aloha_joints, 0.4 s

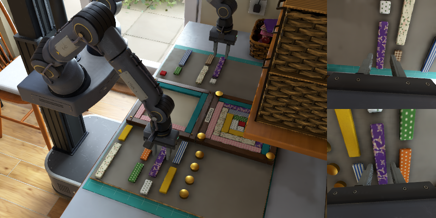R joints -3 47 -19 93 -10 38 89, 502 -274 772, 0 0 -100, -100 0 0, 40. L joints 13 46 6 78 -29 56 -82, 557 298 829, 0 0 -100, -100 0 0, 40. Torso joints 470. Camera 785 -948 1716, -27 66 -70, 93 37 -1
[0.222, 0.796, 0.104, 1.368, -0.513, 0.981, -1.432, 0.37, -0.054, 0.821, -0.326, 1.629, -0.179, 0.666, 1.546, 0.37, 0.470]

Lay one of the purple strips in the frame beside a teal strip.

[0.222, 0.796, 0.104, 1.368, -0.513, 0.981, -1.432, 0.37, -0.055, 0.821, -0.327, 1.628, -0.177, 0.667, 1.549, 0.00, 0.470]
